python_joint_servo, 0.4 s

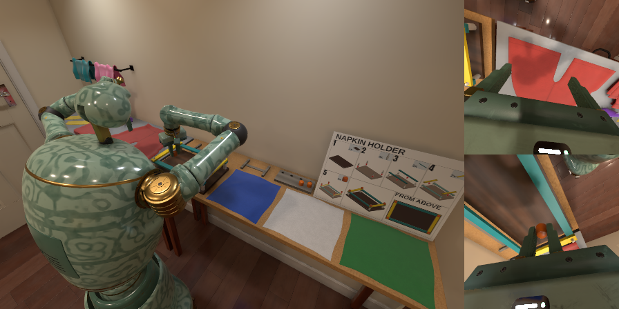R joints 119 18 -85 114 131 -102 63, 429 11 134, 7 15 -99, -92 40 -1, 20. L joints 125 74 -81 118 164 -143 104, 432 356 190, 0 0 -100, 0 100 0, 110. Torso joints 173. Base. Camera -167 -610 687, 73 39 -57, 47 -88 0
right.servo_j([2.085, 0.311, -1.487, 1.996, 2.282, -1.779, 1.096])
right.gripper.move(0.020)
left.servo_j([2.184, 1.288, -1.419, 2.055, 2.862, -2.500, 1.816])
left.gripper.move(0.110)
torso.move(0.173)
base.move(0.000, 0.000, 0.000)

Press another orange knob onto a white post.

right.servo_j([2.083, 0.031, -1.485, 1.811, 2.246, -1.759, 1.116])
right.gripper.move(0.000)
left.servo_j([2.187, 1.288, -1.418, 2.055, 2.866, -2.502, 1.817])
